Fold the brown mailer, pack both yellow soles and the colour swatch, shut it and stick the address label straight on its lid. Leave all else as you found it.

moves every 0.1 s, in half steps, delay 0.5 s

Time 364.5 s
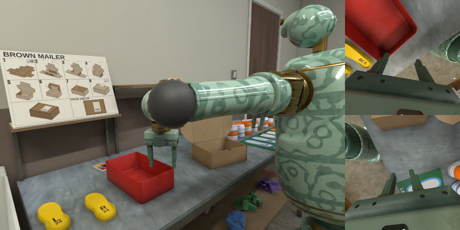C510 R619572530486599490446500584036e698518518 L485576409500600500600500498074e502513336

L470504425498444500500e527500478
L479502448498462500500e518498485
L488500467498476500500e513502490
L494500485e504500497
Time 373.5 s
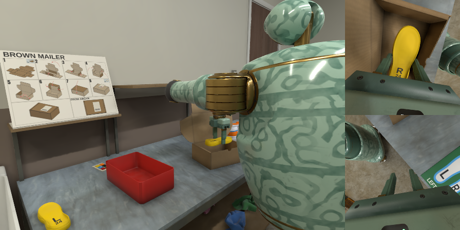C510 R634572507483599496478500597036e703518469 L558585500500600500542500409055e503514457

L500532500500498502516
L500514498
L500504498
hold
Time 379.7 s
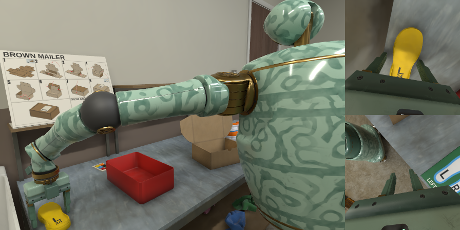C510 R633572507483599496478500597036e703518469 L403605392500600500568500573060e459518360

L501468490500500500493
L499438480500500500504
L504434481500502500500
L509446493500506498500
L526460511500514498500
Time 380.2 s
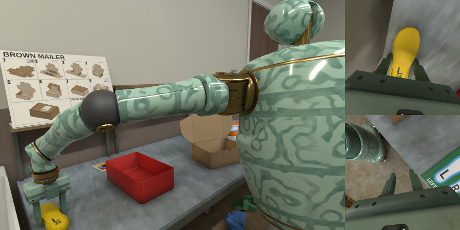C510 R633572507483599496478500597036e703518469 L403605392500600500568500574055e459517361

L546468528500522500500
L568472539500532500500
L585472551500540498500e514502472
L601474563500548498500
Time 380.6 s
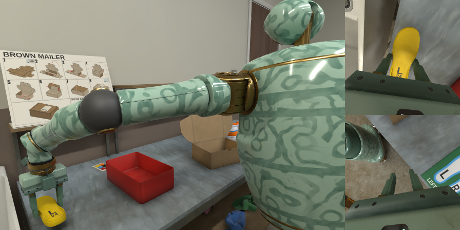C510 R634572507483599496478500597036e703518469 L403593389500600500569500572055e462516353

L614476572500556498500
L630480580500562498500e500496500
L641480586500564498500e490498517
L648482593500568498500e478500543
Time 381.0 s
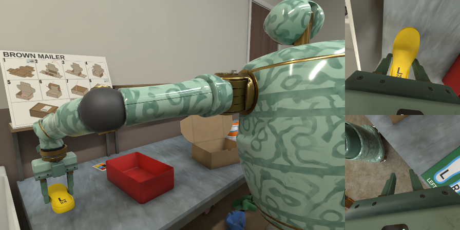C510 R633572507483599496478500597036e703518469 L414587395499600500581501558055e465515346

L652482595499568496500e467496569
L656486598499568496500e460494594
L659488600501566496500
L657488600500564498500
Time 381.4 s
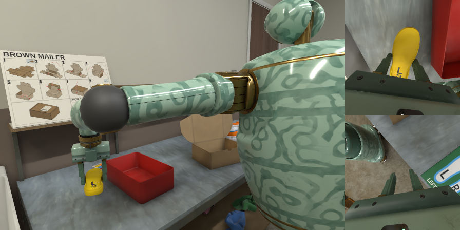C510 R633572507483599496478500597036e703518469 L439582411499600500598501520055e465514346

L656488598500562498500
L650492595500556498500
L642494594502550498500e526490680
L631496588502542498500e544486666
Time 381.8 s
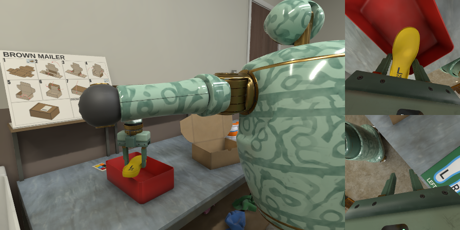C510 R633572507484599496478500597036e703518469 L471579432499600500596501470055e457513365

L622496585500534498500
L614500586500526498500
L613504592502522498500
L612508598502518498500
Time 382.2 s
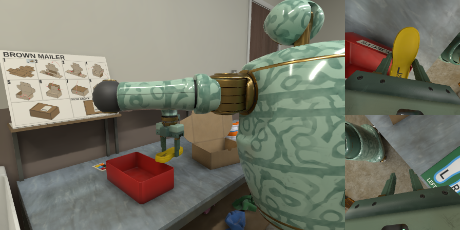C510 R633572507484599496478500597036e703518469 L506577455499600500571501430055e457511403

L611510604502516500500
L604512601502514500500
L592512589502512500500
L567510568504510497500
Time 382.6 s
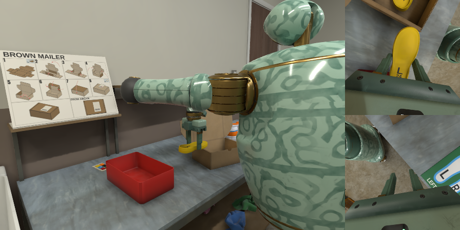C510 R633572507484599496478500597036e703518469 L527577471499600499556500417055e472510433

L544506545504506497500
L521502523
hold
hold
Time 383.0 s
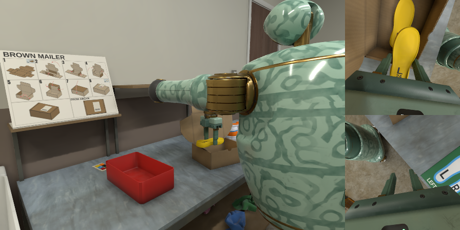C510 R634572507484599496478500597036e703518469 L549579493499600499546499411055e495513453

hold
L502512500
L502526500
L500542500
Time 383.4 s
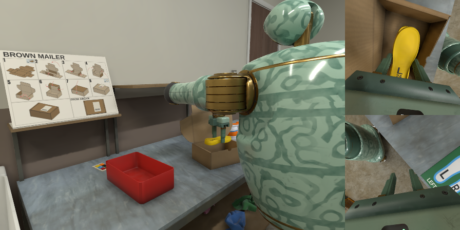C510 R633572507483599496478500597036e703518469 L557581501500600500543500410055e502514456

L500552500
L500554498
L500550498
L500540498500502502500
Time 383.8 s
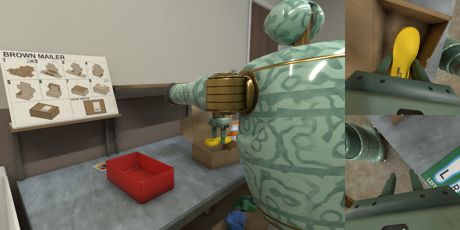C510 R634572507483599496478500597036e703518469 L558584501500600500543500410055e502516456

L500528500500502502516
L500516498500500500500
hold
hold
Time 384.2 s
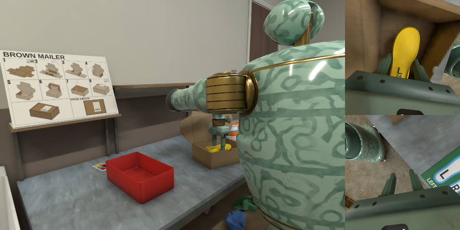C510 R634572507483599496478500597036e703518469 L558596501500600500543500410055e503523456

L500498500
hold
hold
hold
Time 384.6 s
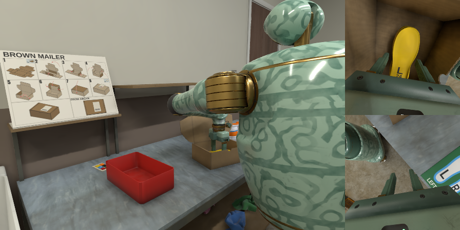C510 R633572507483599496478500597036e703518469 L558599501500600500543500410071e504526456

L500478498
L500452498
L491424495
L480410488
L463424483502500498500
L446450475501498496503
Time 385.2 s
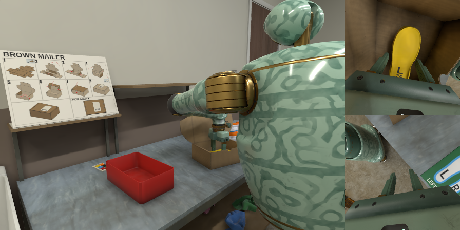C510 R633572507483599496478500597036e703518469 L557596501500600500543500410071e504525456

L427474465504494487500
L414486459508490481503
L401492453513488476500
L395496451515484474500
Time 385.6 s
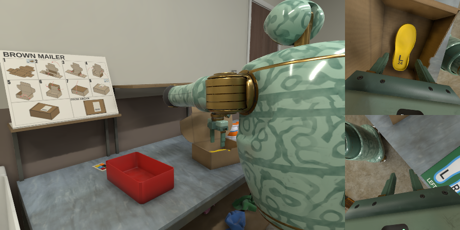C510 R634572507483599496478500597036e703518469 L553581499501600501543501410071e497515454

L393496452515482474500
L395496453515478476500
L396496459512470482500
L395496472510462487503
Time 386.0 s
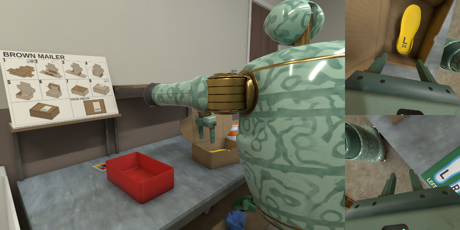C510 R633572507483599496478500597036e703518469 L536577491513599508549501413077e476516438

L392496490509448491500
L385496503509436493500
L380496510509428495500
L381498512510426497500
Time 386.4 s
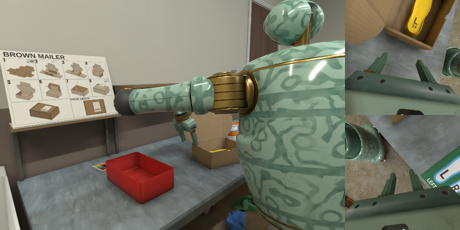C510 R633572507483599496478500597036e703518469 L513576481527594522563500423077e459518408

L380500508508428497500
L381500502508432499500
L378504496506434501500
L378510494506434501500
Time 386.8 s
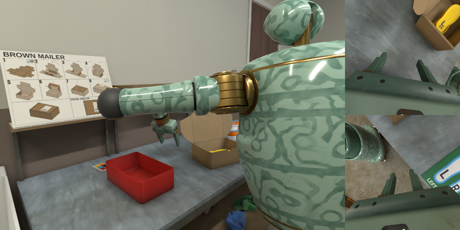C510 R633572507483599496478500597036e703518469 L489576481519590540591500458080e455516391

L382514493506438501500
L386516495502442502500
L391522498500446500500e500500528
L395530500496450499500e502506542
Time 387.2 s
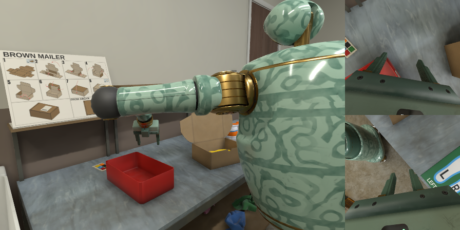C510 R633572507483599496478500597036e703518469 L459576481493587549599500515080e455515384

L399534501494454497500
L405544500491456495500
L428536504493466495500
L452526504494478497500
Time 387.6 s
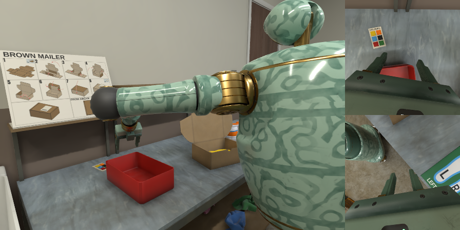C510 R633572507483599496478500597036e703518469 L435581480473586543584499555080e455516386

L476514503496490499500
L494504501
hold
hold
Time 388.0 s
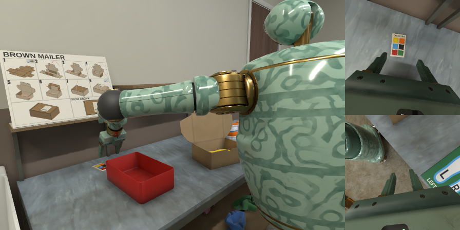C510 R633572507483599496478500597036e703518469 L417589480467590529565499576080e456519397

hold
hold
hold
L502500502
hold
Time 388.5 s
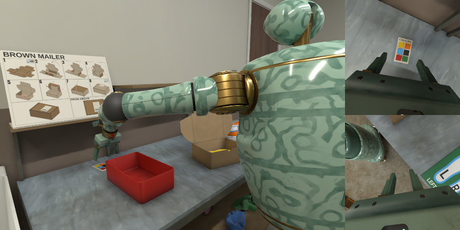C510 R633572507483599496478500597036e703518469 L415590481466590527563500578080e457520400

hold
L500498498
hold
L498506500
L492518503497498496500
L486534514495498495500
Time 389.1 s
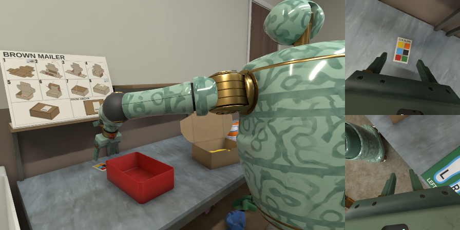C510 R633572507483599496478500597036e703518469 L415590481466590527563500578080e457521400

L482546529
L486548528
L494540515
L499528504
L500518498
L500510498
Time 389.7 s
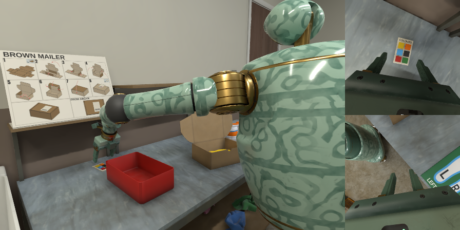C510 R633572507483599496478500597036e703518469 L413596483468591525562500578080e460524408

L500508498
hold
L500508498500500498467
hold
